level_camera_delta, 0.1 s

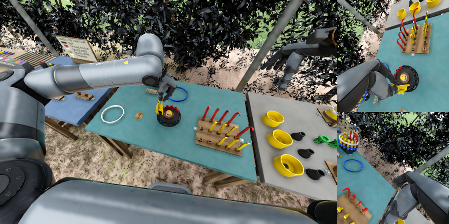R 377 238 347, 0 100 0, 11 0 99, 96, tips 17 -13 122, 29 106 123, 6 107 125, -18 107 121. L -25 365 360, -33 94 -5, -77 -30 -56, 0, tips 16 -37 123, 24 -52 125, 6 -45 63, -14 -43 57. Base. Camera 618, 0 79 61, 100 0 0

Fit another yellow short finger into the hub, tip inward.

R500500500t500500500 L475525511499477501501t502492497i499508496m500500500r500500500 B500500500
